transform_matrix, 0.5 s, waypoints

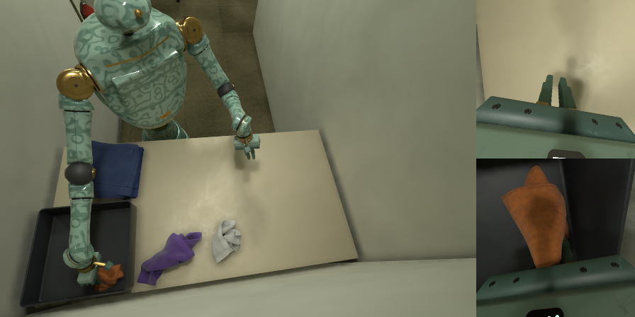R 525 -636 30, 35 -25 -90, 74 -52 43, 14. L 561 182 179, 43 4 -90, -67 -65 -35, 13. Base. Camera 808 -260 1186, -25 35 -90, 67 74 10
right matrix: 0.576 0.739 0.351 0.525 0.818 -0.517 -0.254 -0.636 -0.007 0.433 -0.901 0.030; gripper: 0.014
left matrix: 0.603 -0.672 0.431 0.561 -0.757 -0.652 0.043 0.182 0.252 -0.352 -0.902 0.179; gripper: 0.013
base: 0.000 0.000 0.000

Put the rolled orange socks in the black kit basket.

right matrix: 0.576 0.739 0.348 0.525 0.817 -0.518 -0.252 -0.636 -0.006 0.430 -0.903 0.031; gripper: 0.033
left matrix: 0.603 -0.672 0.430 0.561 -0.757 -0.652 0.043 0.182 0.252 -0.352 -0.902 0.179
